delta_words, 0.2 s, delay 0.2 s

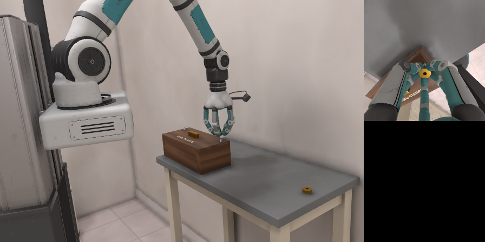R 113 323 1129, 0 100 0, -88 0 -48, 22, tips 0 -18 147, 18 -5 146, 12 16 147, -11 15 147, -17 -5 147. Base. Camera 463, -2 24 97, 100 8 0

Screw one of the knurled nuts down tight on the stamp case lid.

R down 18 tipaway 0 close 15t500514493i483504490m488483489r510483489l517509489 B500500500
